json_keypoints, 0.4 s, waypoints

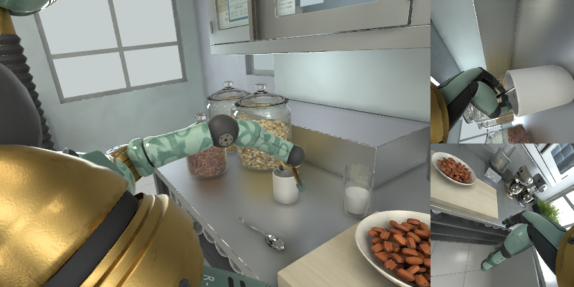R 347 -256 312, 0 0 -100, 100 0 0, 81, tips 13 -10 103, 18 89 104, 3 90 105. L 460 478 103, -45 59 -67, -71 -69 -14, 0, tips 14 -28 90, 16 -44 92, 5 -36 60. Camera 341 -340 504, -10 93 -34, 99 7 -11
{"right": {"points": [347.1, -256.4, 431.9, 296.5, -256.3, 312.0, 397.1, -256.3, 311.8], "thumb": [12.6, -10.3, 103.3], "index": [17.8, 89.0, 104.3], "middle": [3.4, 89.6, 105.3]}, "left": {"points": [513.6, 407.1, 183.6, 452.8, 471.5, 102.0, 467.0, 485.4, 104.9], "thumb": [14.5, -27.9, 90.3], "index": [15.8, -44.4, 91.6], "middle": [5.3, -36.5, 59.7]}}

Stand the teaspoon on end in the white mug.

{"right": {"points": [346.5, -256.2, 432.1, 296.0, -256.0, 312.2, 396.6, -256.1, 312.1]}, "left": {"points": [514.9, 407.0, 172.9, 454.3, 471.1, 91.0, 468.7, 485.3, 93.9], "thumb": [14.7, -29.3, 90.0], "index": [15.7, -42.7, 90.6], "middle": [5.2, -36.4, 60.5]}}
